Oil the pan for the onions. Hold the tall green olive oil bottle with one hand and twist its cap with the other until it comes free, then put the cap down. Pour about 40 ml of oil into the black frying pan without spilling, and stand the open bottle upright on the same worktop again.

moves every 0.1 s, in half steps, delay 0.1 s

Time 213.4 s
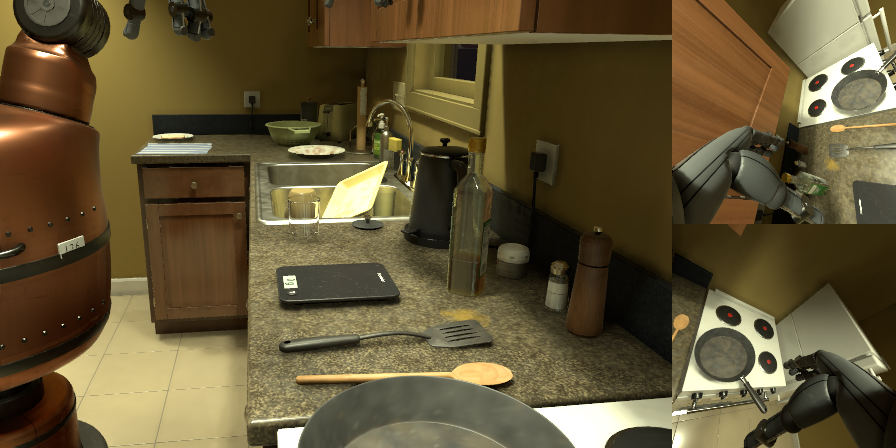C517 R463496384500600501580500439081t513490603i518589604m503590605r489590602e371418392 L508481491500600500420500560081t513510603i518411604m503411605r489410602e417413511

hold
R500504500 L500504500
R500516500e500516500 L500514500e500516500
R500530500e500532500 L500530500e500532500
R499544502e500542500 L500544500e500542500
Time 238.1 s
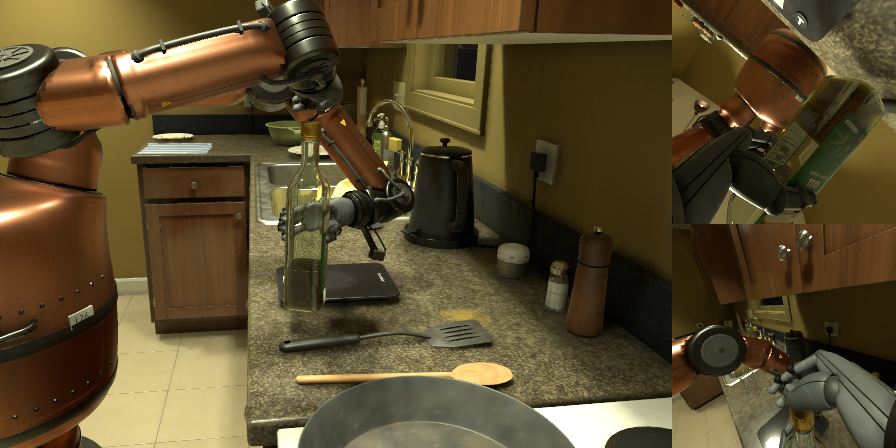C517 R487518465449550570580500559000t513551597i519540603m504533599r492536546e419513400 L489569462477500403597500477055t516495604i518428605m504428605r490428602e473512505

R491496499500528500500t499470508i502521502m500528506r500499504 L496494500500482493500
R492498497500534500500t499459509i503527502m500537506r500498506 L494496498500474496500
R497500498500538500500t498461508i501528501r500499505 L496496500499468497500
R501502498500542500500t498473502m500518501r500499504 L495498504500464500500
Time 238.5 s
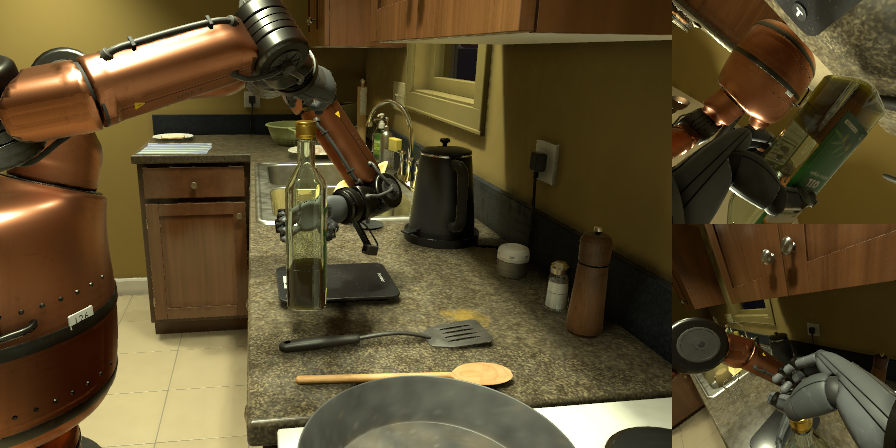C517 R487518465464550579591500542025t513524606i522561605m504562605r492535552e415515388 L489568461493501400600496493055t516495604i518428605m504428605r490428602e472507508

R501504498500544500500t499488499m501506500r500499503e468474443 L496498502500462500500t498455487r501507500
R502504494500548500500t500495499i499502500 L494498501500458500500
R500502493500546500500r500500501 L494496501500460500500
R499500494501536498500t501500499i499500501 L494496501500470500500
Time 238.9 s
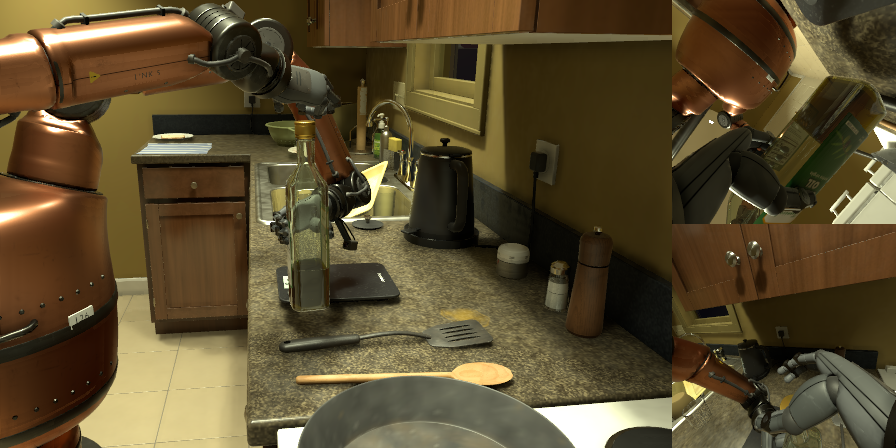C517 R488518465492551586600500509052t511507605i521572605m505572605r492533556e408509376 L489568461522501402597496522055t515495604i518428605m504428605r490428602e468500516

R500502496500526500500 L496498502500478500500
R502502494500522500500 L497498501500482500500
R500500493500522500500e481422519 L497498501500482500500t498455487r500507499
R493502496499524502500 L496496500500480500500
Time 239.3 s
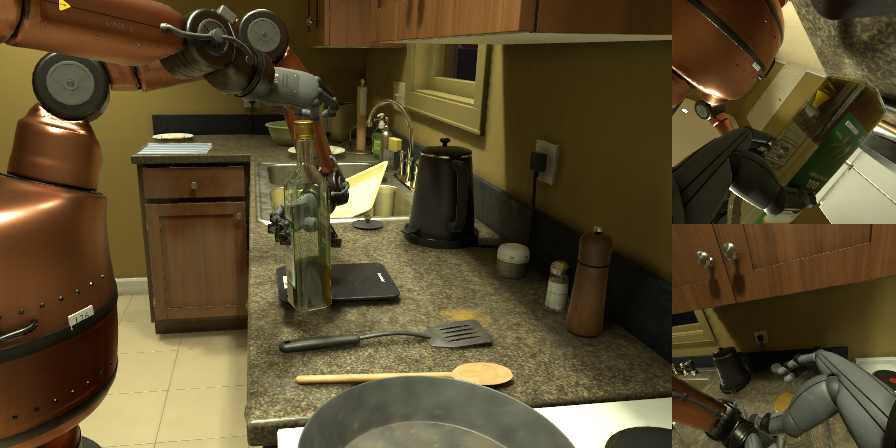C517 R489519464509551586600499490052t512507604i520572605m505572605r492534556e403489375 L489568461538501408592496538055t515495604i518428605m504428605r490428602e466496520

R492506497501532503500 L496496500500472500500
R495504492500540500500 L497498498500466500500
R497502491501546498500 L497498498500462500500
R491504492499548497500 L494498498500460500500
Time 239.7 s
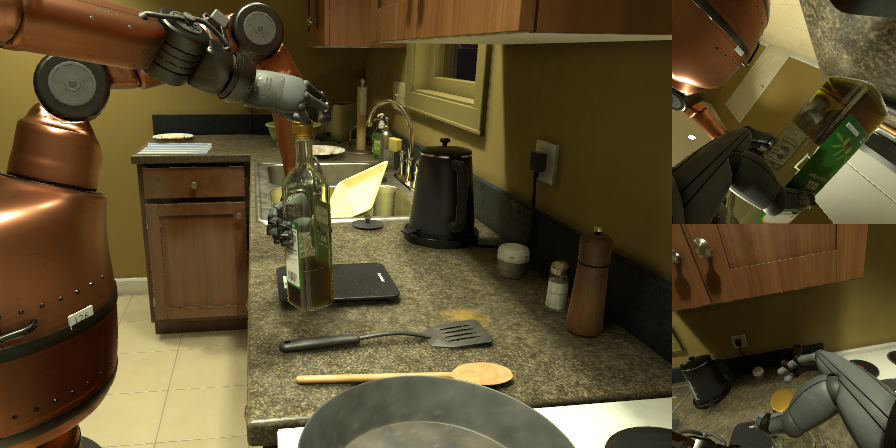C517 R489520462529551581594501466052t512507604i520572606m505572605r492534556e403490374 L490568461558501418582497558055t513495604i518428605m504428605r490427602e463493523

R488506492499548497500 L494498498500460500500
R485506493501546498500 L494496498501460498500
R484506495500544500500 L497496498501462498500
R484508495498540499500 L498496496498466499500
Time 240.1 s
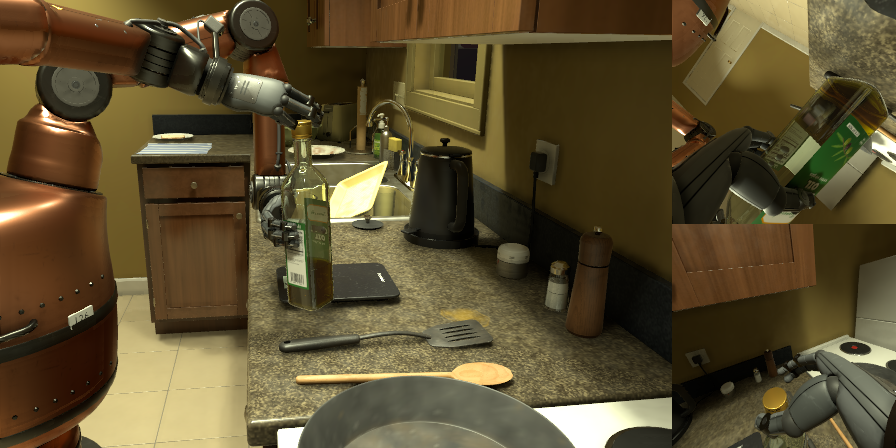C517 R487522460556550567577500436052t512507604i520572606m505572605r492534556e406495377 L490568462580501440560496580055t513495604i518428605m504428605r490427602e460491528

R483508496498536499500 L497498498500470500500
R484508499500532500500 L496498500500474500500
R488504500500520500500 L496498500500484500500
hold
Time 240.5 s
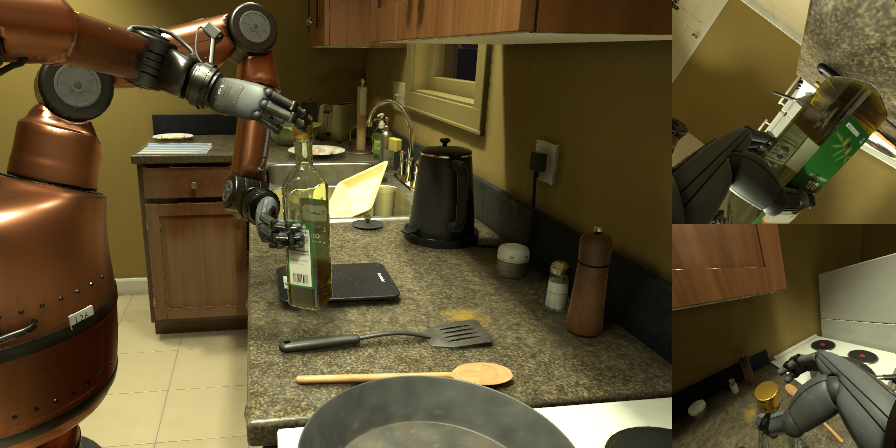C517 R484523459570550551559500419052t512507604i520572606m505572605r492534556e411494384 L490568462591501458542496591055t513495604i518428605m504428605r490427602e459493530

L498498499500498500500
hold
hold
hold
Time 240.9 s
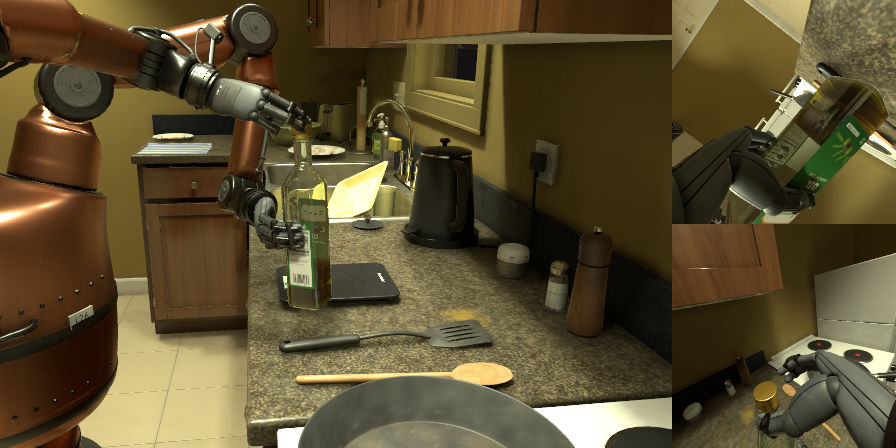C517 R484523459571550550557500418052t512507604i520572606m505572605r492534556e411493386 L490568462591501459540496591055t513495604i518428605m504428605r490427602e459493530

R499500502500502500500
L499496497
hold
R498498499 L498496499
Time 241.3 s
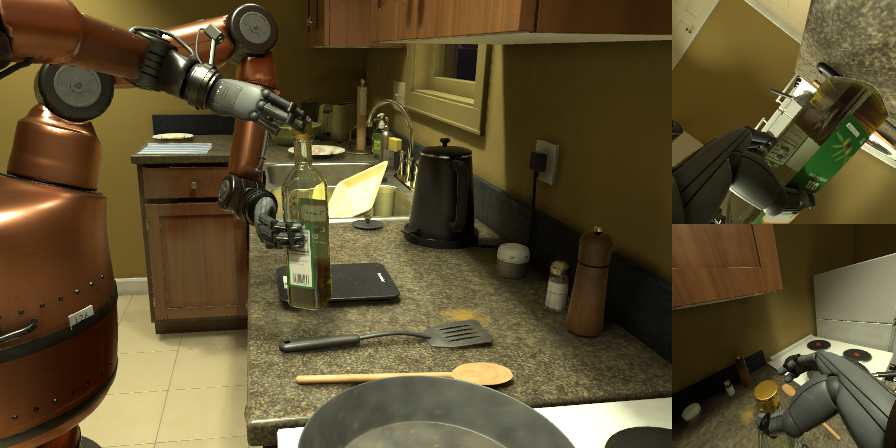C517 R484524459571550549557500418052t512507604i520572606m505572605r492534556e411494386 L490568462591501459541496591055t513495604i518428605m504428605r490427602e459493530

hold
hold
R507504504 L498496499
R517512511t500505500i500496500m500495500 L497496498499502502500
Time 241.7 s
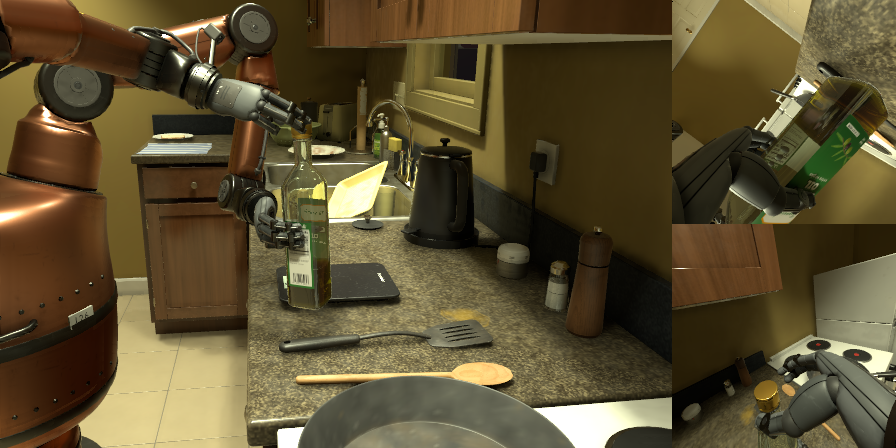C517 R484524459571550549557500418052t512507604i520572606m505572605r492534556e411493386 L489568462591501459541496591055t513495604i518428605m504428605r490427602e459493530

R527516520 L497496498498502503500
R535514523t500505500i500496500m500495500 L496498500
R529508521t500504500i500495500m500495500 L496498500499500502500
R517502514t500503500i499498500m500498500 L496498500499502502500
